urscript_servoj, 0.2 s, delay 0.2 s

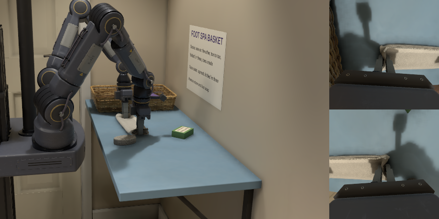R joints -20 34 0 113 -17 39 30, 395 -58 18, -1 15 -99, 7 -99 -15, 11. L joints -9 23 -6 121 -14 36 19, 376 166 18, 1 -16 -99, 8 -98 16, 9. Torso joints 406. Base. Camera 49 -1615 538, 27 93 -26, 96 -27 4
servoj([-0.3499, 0.5850, 0.0045, 1.9767, -0.2976, 0.6750, 0.5235]) # right
rq_move(229) # right
servoj([-0.1615, 0.4041, -0.1134, 2.1177, -0.2477, 0.6360, 0.3337]) # left
rq_move(235) # left
set_torso([0.406])
set_base([0.000, 0.000, 0.0000])

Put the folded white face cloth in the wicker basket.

servoj([-0.3661, 0.5981, 0.0037, 1.9737, -0.2986, 0.6689, 0.5413]) # right
rq_move(241) # right
servoj([-0.1850, 0.4226, -0.1181, 2.1153, -0.2571, 0.6306, 0.3648]) # left
rq_move(236) # left
set_torso([0.405])
